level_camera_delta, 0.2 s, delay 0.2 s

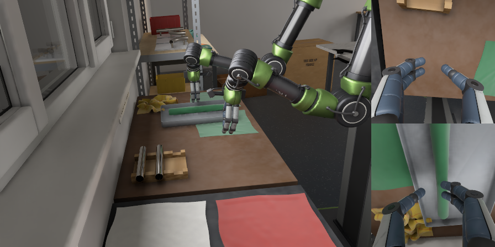R 10 499 1488, 0 100 0, 5 0 -100, 31, tips 0 -24 145, 12 23 146, -12 24 146. L 107 448 1009, -18 98 -2, -6 0 100, 31, tips 0 25 145, 12 -23 146, -12 -24 146. Base. Camera 1370, -3 39 92, 100 7 0

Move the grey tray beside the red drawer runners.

R499499514500500500501t500499500i500501500m500500500 L471510603501500493501t500500500i500500500m500500500 B500500500
